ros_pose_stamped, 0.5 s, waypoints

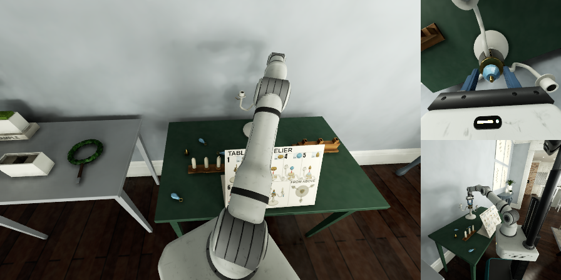R 575 -535 1000, 1 -1 -100, 66 75 0, 56. Base. Head -28 48. Camera -6 113 1576, 60 -31 -74, -46 -89 0
pose: {position: {x: 0.5753, y: -0.5353, z: 1.0002}, orientation: {x: 0.355, y: 0.935, z: -0.004, w: 0.008}}
gripper: {position: 0.0563}
base: {forward: 0.0000, left: 0.0000, turn_left: 0.000}
head: {pan: -0.482, tilt: 0.833}

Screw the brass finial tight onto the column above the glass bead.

pose: {position: {x: 0.5564, y: -0.4977, z: 1.0497}, orientation: {x: 0.355, y: 0.935, z: -0.005, w: 0.009}}
gripper: {position: 0.0445}
